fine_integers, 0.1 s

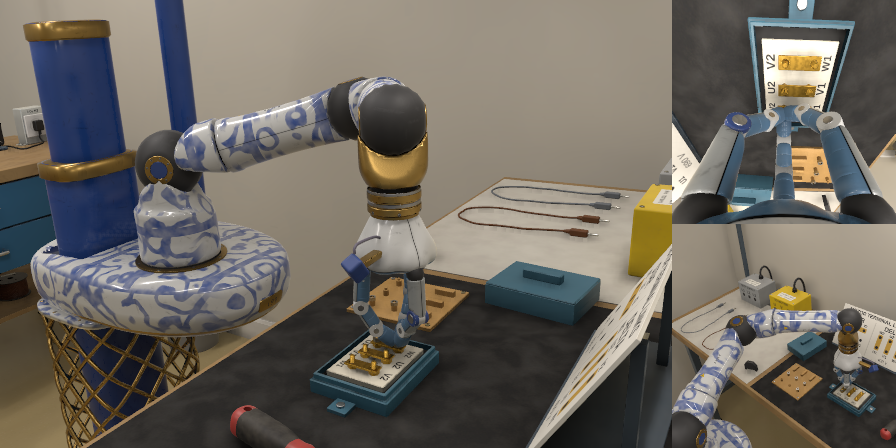R 567 -127 46, 1 -1 -100, -88 47 -1, 0, tips 0 -5 144, 7 3 144, -6 3 144. Base. Camera 900 -715 402, -55 78 -31, 83 56 -5
56688,-12714,4588,-16157,26912,-148,0,0,-528,14422,666,273,14447,-594,331,14446,0,0,0

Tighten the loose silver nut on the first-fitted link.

56779,-12649,4662,-16119,26936,-108,1401,0,-1628,14622,1366,773,14647,-1393,831,14646,11,-1,0
